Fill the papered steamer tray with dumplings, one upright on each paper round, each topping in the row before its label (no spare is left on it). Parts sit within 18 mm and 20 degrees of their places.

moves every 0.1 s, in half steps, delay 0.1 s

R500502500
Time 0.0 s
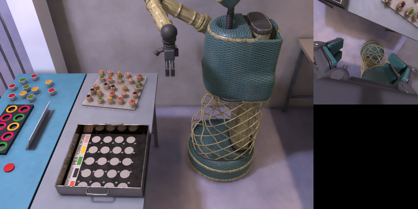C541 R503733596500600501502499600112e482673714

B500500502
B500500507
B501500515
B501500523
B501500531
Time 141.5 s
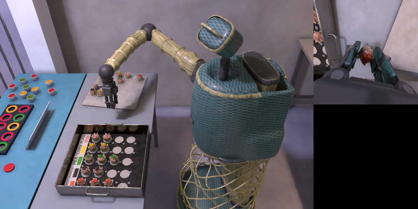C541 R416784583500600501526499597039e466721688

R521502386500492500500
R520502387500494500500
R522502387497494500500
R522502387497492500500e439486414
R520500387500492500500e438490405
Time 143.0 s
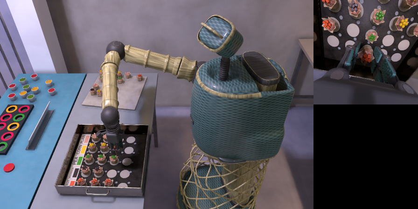C541 R432784488500600501508499600039e427710607

R521508388497498500500
R521528396
R516552410
R510576441
R504588470
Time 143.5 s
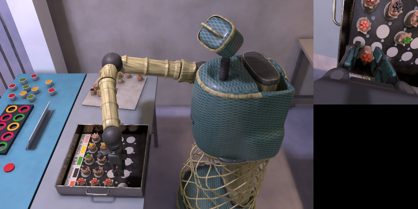C541 R437792464500600501507499600039e425715581

R501580493
R499562502e494538498
R499540502
R499524502
hold
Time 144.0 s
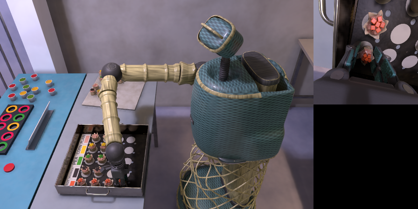C541 R437808462500600500507500600039e424723578

R502506501
hold
hold
hold
R500502500
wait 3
R500502500500500500509
hold
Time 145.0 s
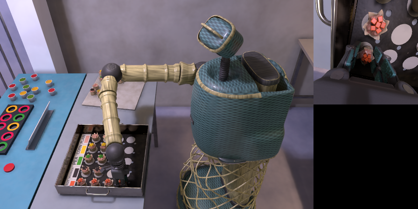C541 R437808462500600500507500600042e424723579

hold
hold
hold
R500484500
R500462503
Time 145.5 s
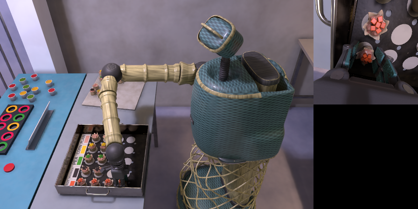C541 R437807462500600500507500600048e424722579

R499436507
R497420516
R491426546
R484448577500500500506
R478474600
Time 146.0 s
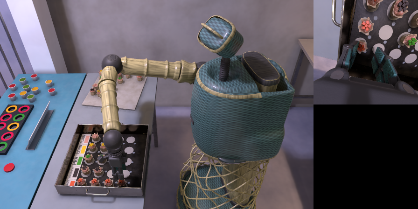C541 R435789472500600500507501600048e426712590

R475490606e504498606
R475500606503502500500e507504609
R474504608
R476504609501502498500
R476502609
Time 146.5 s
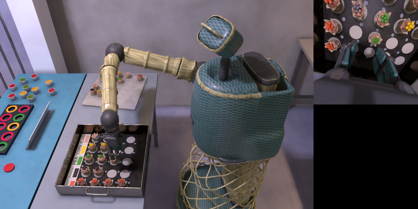C541 R429788501500600500508500600054e428712620

R477502608501502498500
R477502608e532510603
R475502606502504501500e536512601
R474502608e542508601
R475500606e545506596
